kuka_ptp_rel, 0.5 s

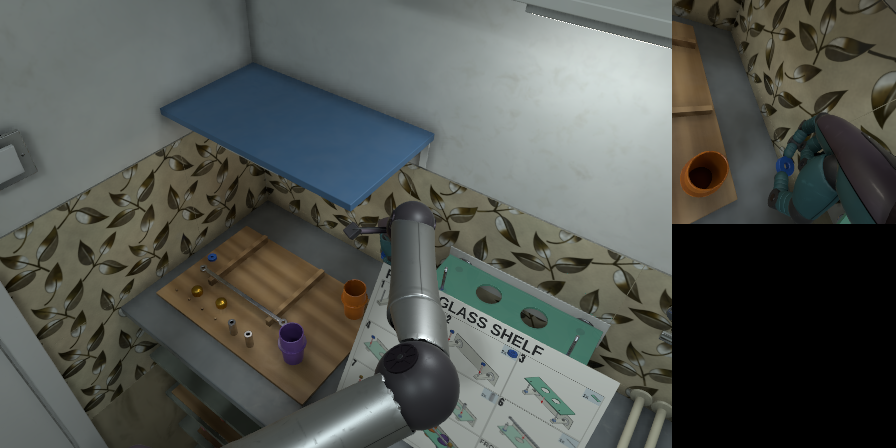R joints 32 69 70 68 -53 44 -15, 715 87 1017, 1 0 -100, 75 66 1, 9, tips 17 30 106, 18 63 108, 6 45 63, -10 43 55, -22 42 51. Torso joints 742. Base. Camera 24 -288 1834, 59 44 -68, 60 -80 0

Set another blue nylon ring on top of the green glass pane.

PTP_REL {A1 10.64, A2 -6.79, A3 1.82, A4 0.71, A5 3.07, A6 3.79, A7 2.91}
GRIP(0.0)
